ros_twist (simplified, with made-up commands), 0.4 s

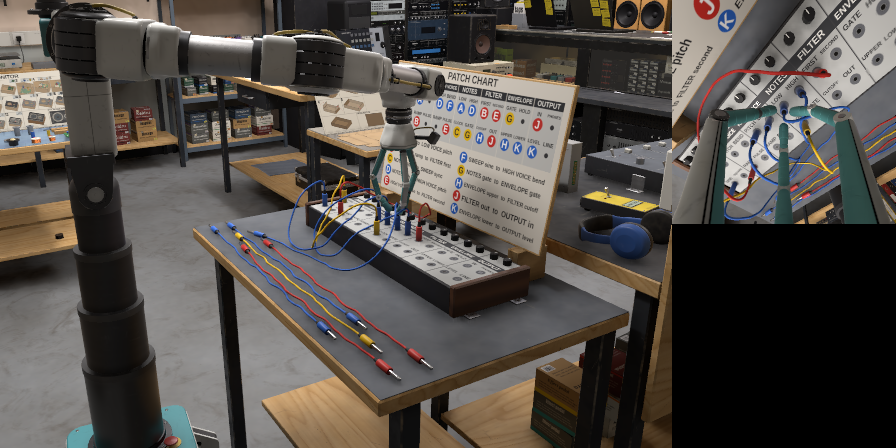R 661 -116 115, 0 0 -100, -93 -36 0, 23, tips 0 -19 199, 13 9 199, -17 9 199. Base. Camera -19 -1448 607, 34 88 -34, 93 -37 -2

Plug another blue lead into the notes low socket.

twist: {linear: {x: -0.062, y: 0.030, z: 0.180}, angular: {x: 0.05, y: -0.02, z: 0.10}}
gripper: {position: 0.027}
thumb: {thumb_x: 0.000, thumb_y: 0.003, thumb_z: -0.001}
index: {index_x: -0.004, index_y: -0.003, index_z: 0.000}
middle: {middle_x: 0.003, middle_y: 0.000, middle_z: -0.001}
cmd_vel: {linear: {x: 0.000, y: 0.000}, angular: {z: 0.000}}
